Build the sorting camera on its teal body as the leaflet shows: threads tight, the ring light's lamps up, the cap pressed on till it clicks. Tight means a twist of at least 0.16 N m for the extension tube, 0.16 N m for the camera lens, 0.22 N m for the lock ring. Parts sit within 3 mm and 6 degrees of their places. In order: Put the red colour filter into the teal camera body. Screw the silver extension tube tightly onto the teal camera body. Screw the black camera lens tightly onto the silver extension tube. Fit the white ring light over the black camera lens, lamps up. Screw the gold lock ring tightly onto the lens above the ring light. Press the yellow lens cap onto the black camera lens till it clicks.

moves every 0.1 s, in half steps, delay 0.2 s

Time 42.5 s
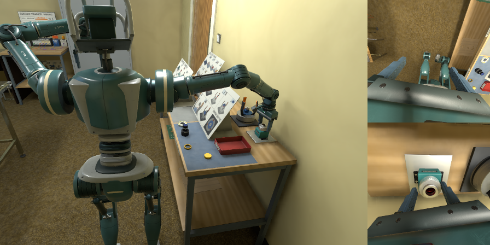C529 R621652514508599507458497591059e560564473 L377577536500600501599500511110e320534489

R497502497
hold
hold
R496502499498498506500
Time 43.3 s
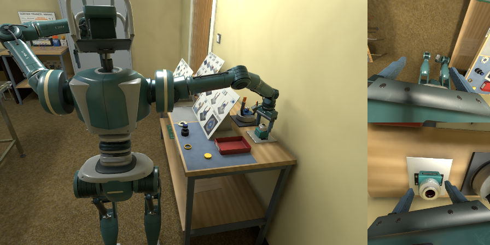C529 R618653514501600502451499587078e561566474 L377577536500600501599500511110e320534489

R494500498495420502500
R504500499498416499500
R508500501499412497500
R510500501499412497500
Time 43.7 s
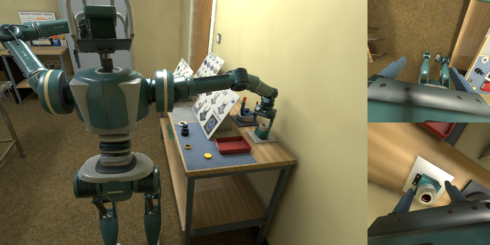C529 R616653513498600497411500546078e561568474 L377577536500600501599500511110e320534489

R512500502500414500500
R512500502500414500500
R508500501500412500500
R506500500500410500500
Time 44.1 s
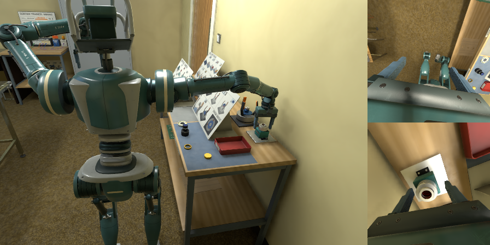C529 R619653514501600497403500474078e561570474 L377577536500600501599500511110e320534489

R502500501501412498500
R502500501501412498500
R500500500498412499500
R500500500500412500500
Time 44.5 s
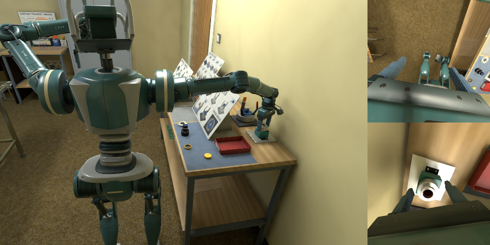C529 R619652514503600498435501424078e561569473 L377577536500600501599500511110e320534489

R500500500500414500500
R500500500500418500500
R500502500500432500500
R500500500500452500500
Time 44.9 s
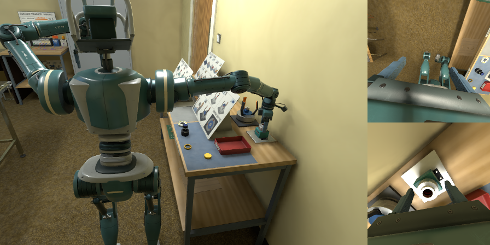C529 R619652514503600500495500400078e561569472 L377577536500600501599500511110e320534489

R500500500500472500500
R500500500
R500500500500498500500
hold
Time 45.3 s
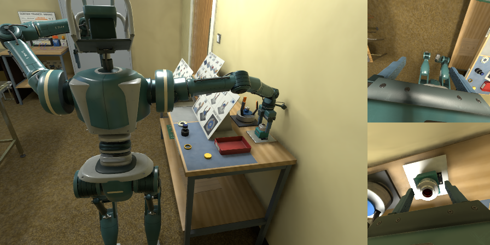C529 R619653514503600501519501402078e561569472 L377577536500600501599500511110e320534489

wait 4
R498500499
hold
hold
hold
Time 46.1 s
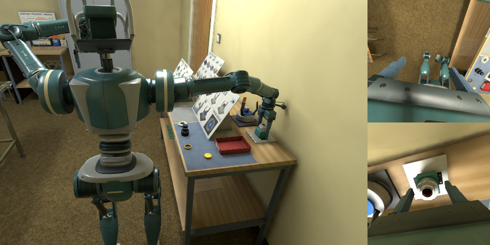C529 R619653514503600501519501402078e561569472 L377577536500600501599500511110e320534489

R501516503
R502530505499502502500
R501538503
R500534500497500501500
R500520500
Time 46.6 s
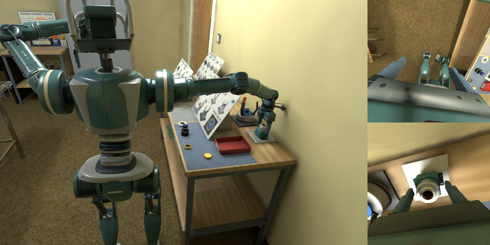C529 R619657515502600501518501402078e562573474 L377577536500600501599500511110e320534489

hold
hold
R500500500500500500492
hold
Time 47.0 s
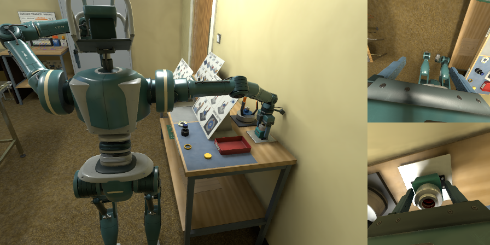C529 R619661514502600500518500402078e562576475 L377577536500600501599500511110e320534489

R500500500500500500492
hold
R500500500500500500492
hold
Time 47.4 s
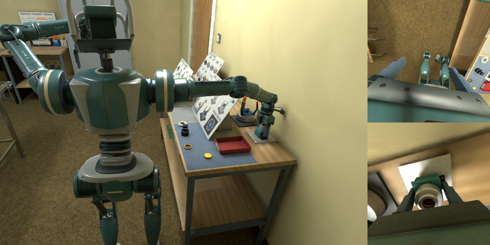C529 R619661514502600500518500402064e562576475 L377577536500600501599500511110e320534489

R500500500500500500492
hold
R498500499
R490500499
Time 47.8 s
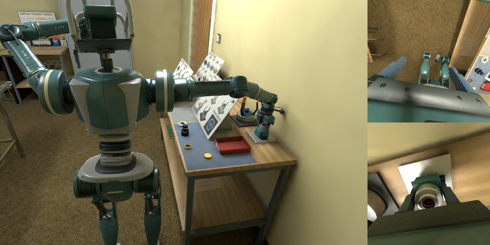C529 R619661514502600500518500402058e562576475 L377577536500600501599500511110e320534489

R480500495499500502500
R472500494
R468500495
R470500496
